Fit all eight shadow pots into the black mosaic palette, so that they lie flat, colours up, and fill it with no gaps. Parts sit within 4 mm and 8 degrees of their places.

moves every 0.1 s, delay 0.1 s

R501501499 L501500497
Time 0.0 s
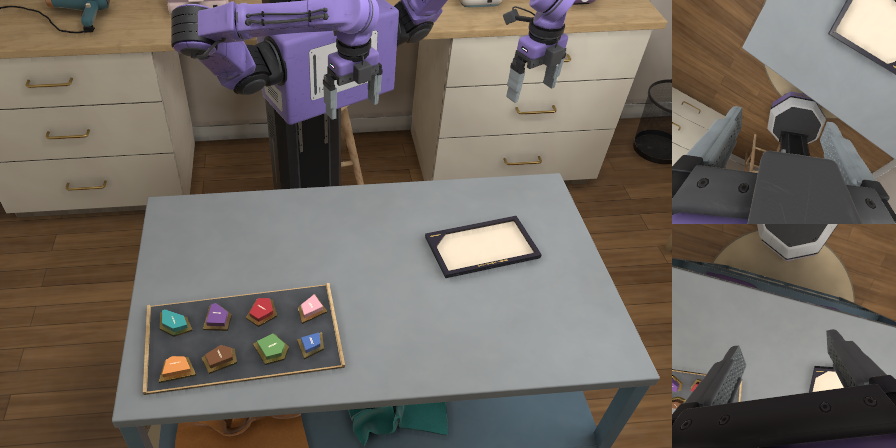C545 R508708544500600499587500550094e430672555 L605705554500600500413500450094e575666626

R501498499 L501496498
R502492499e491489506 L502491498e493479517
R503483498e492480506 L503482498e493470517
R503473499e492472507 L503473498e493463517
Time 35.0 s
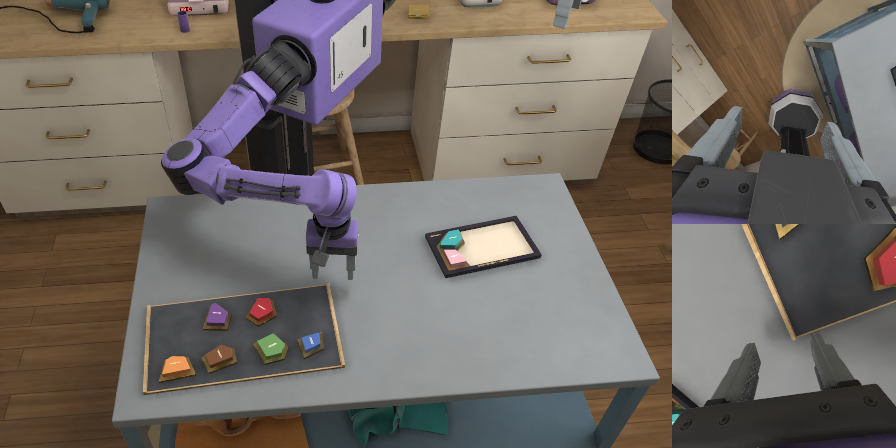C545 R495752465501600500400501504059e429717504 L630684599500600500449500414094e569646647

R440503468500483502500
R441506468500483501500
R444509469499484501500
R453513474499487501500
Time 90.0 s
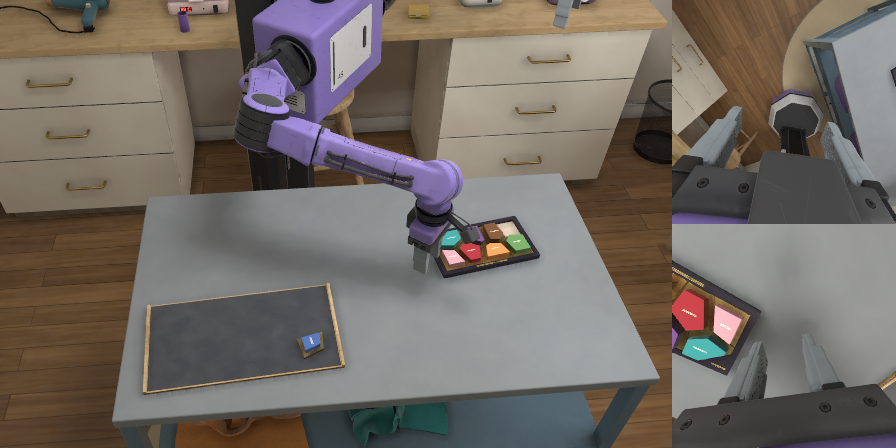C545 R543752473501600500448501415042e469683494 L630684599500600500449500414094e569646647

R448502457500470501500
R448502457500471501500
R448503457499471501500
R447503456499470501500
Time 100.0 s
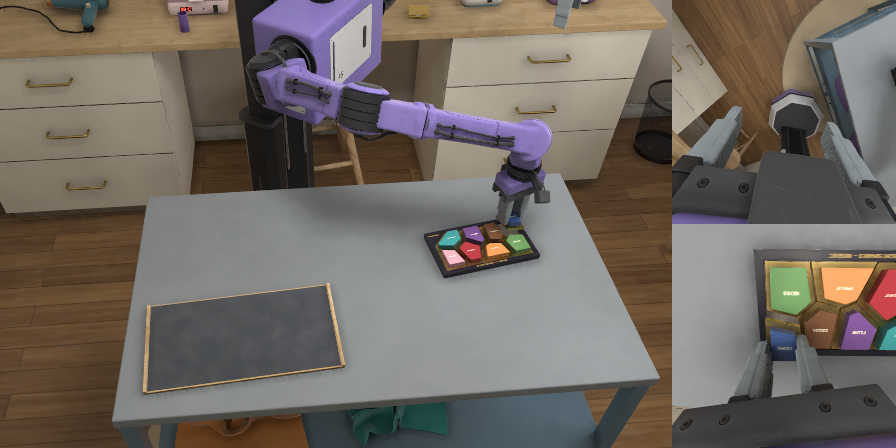C545 R595757510500600501410501456029e516689512 L630684599500600500449500414094e569646647

R504509497498500501500
R504512497
R504513497
R503512498
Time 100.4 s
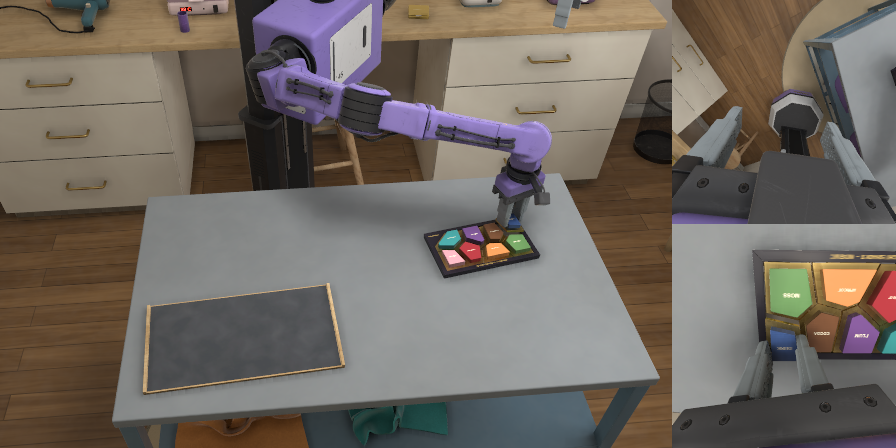C545 R595759510500600499410499456029e517689512 L630684599500600500449500414094e569646647

R503512498
R503510498
R503508498
hold
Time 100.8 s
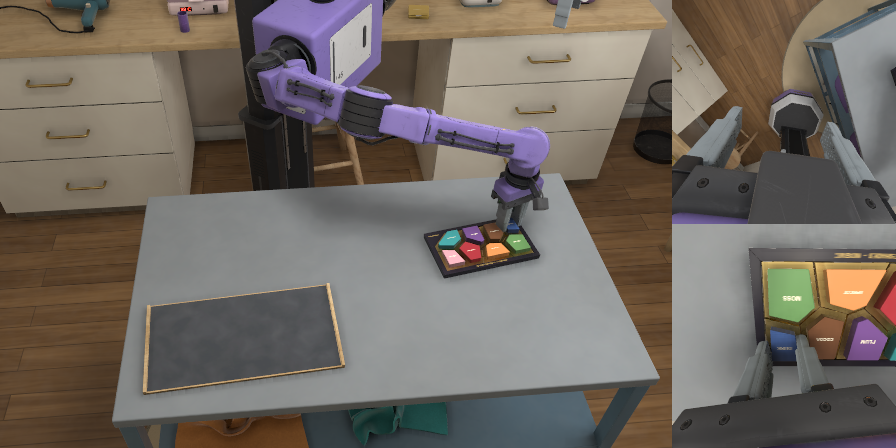C545 R595762510500600499410499456029e517691512 L630684599500600500449500414094e569646647

hold
hold
R503502498500500500510
R503502498500500500504
R503500498
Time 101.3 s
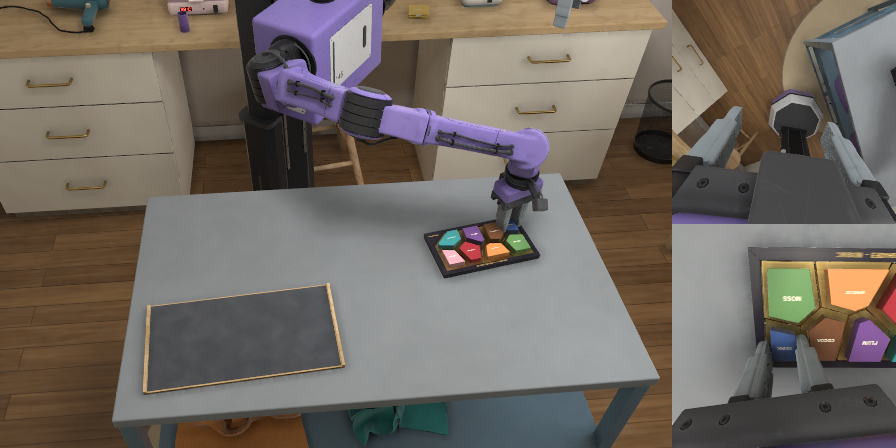C545 R595763510500600499410499456037e517691512 L630684599500600500449500414094e569646647

R503487498
R502474499
R495469505
R485473512500500501505e470465487
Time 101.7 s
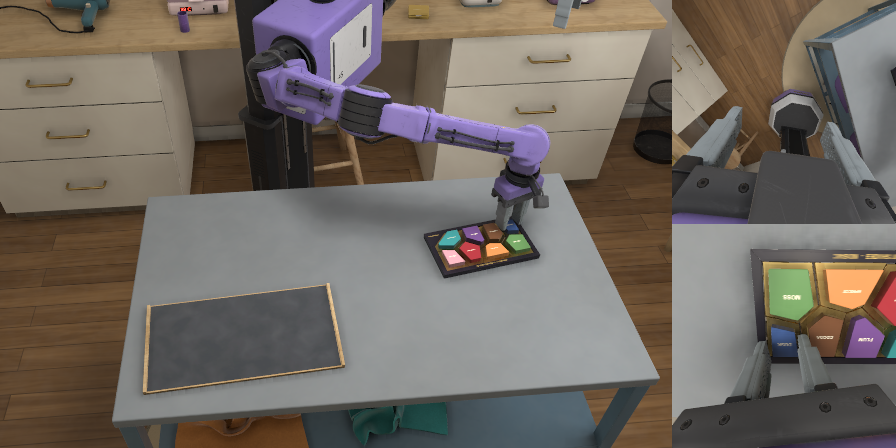C545 R595759510500600499410500456033e517689512 L630684599500600500449500414094e569646647

R471475521
R461472528500500501528
R454469532
R453468533500500501528
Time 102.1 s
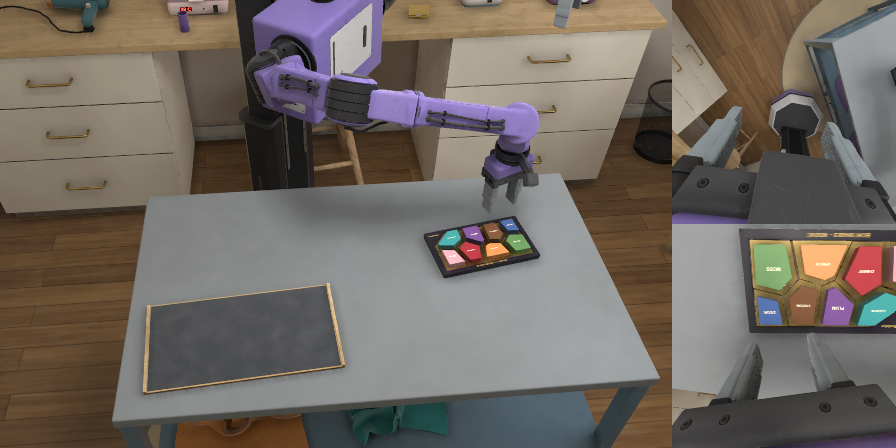C545 R587749516500600499410499456066e509680508 L630684599500600500449500414094e569645647

R461473528
R471480521501500501500
R484489512
hold
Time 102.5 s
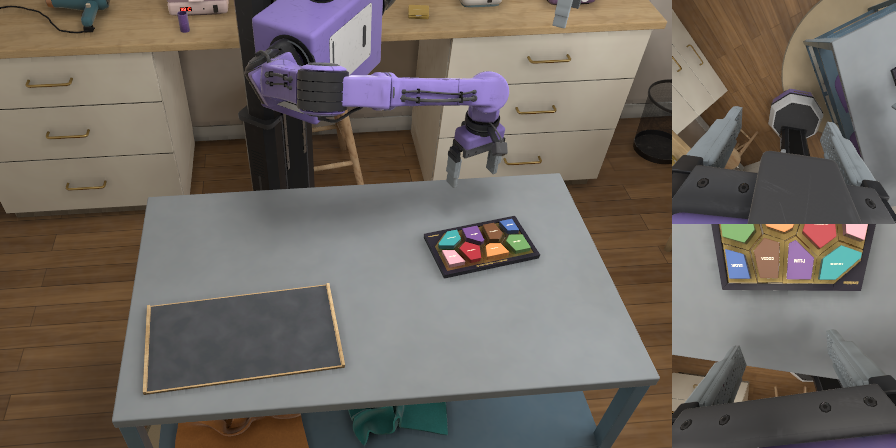C545 R573739526500600498410499456094e497673505 L630684600500600500449500414094e569645647

hold
hold
hold
hold
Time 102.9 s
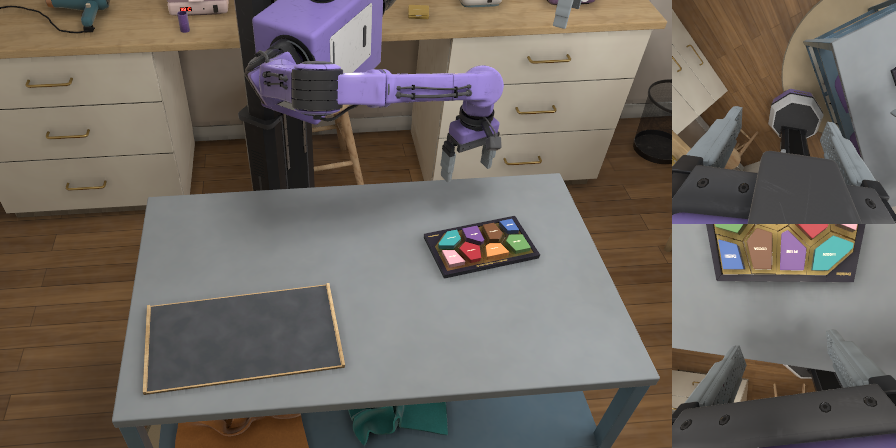C545 R571738528500600499410499456094e495672504 L630684599500600500449500414094e569645647

hold
hold
hold
hold
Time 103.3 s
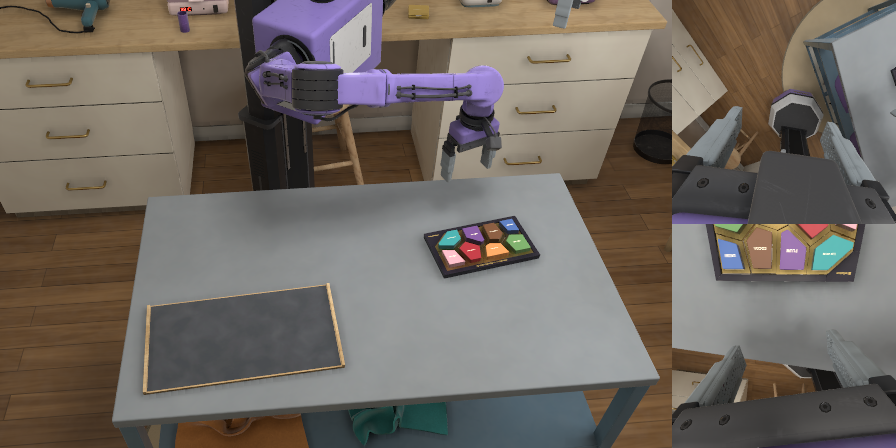C545 R571738528499600499410499456094e495672504 L630684599500600500449500414094e569645647

hold
hold
hold
hold
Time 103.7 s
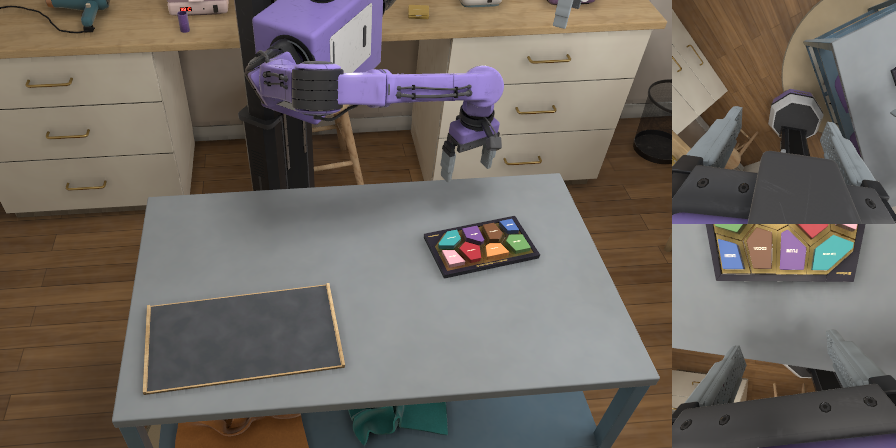C545 R571738528499600499410499456094e495672504 L630684599500600500449500414094e569645647

done
